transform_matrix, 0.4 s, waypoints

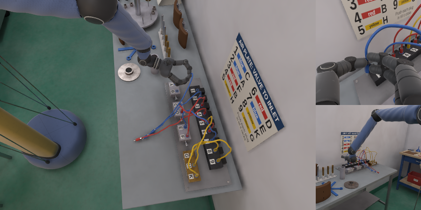R 274 -1121 152, -6 -96 -26, -93 15 -33, 1, tips 0 -14 159, 15 5 161, -15 13 160. Base. Camera -395 -1091 1041, 46 11 -88, 20 -98 -1
matrix: -0.360 -0.931 -0.057 0.274 -0.224 0.146 -0.964 -1.121 0.905 -0.334 -0.261 0.152; gripper: 0.001; thumb: 0.000 -0.014 0.159; index: 0.015 0.005 0.161; middle: -0.015 0.013 0.160
base: 0.000 0.000 0.000

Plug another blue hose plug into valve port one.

matrix: -0.103 -0.993 -0.065 0.263 -0.095 0.075 -0.993 -1.164 0.990 -0.096 -0.102 0.102; gripper: 0.000; thumb: 0.000 -0.005 0.154; index: 0.015 -0.004 0.156; middle: -0.015 0.005 0.156
base: 0.000 0.000 0.001
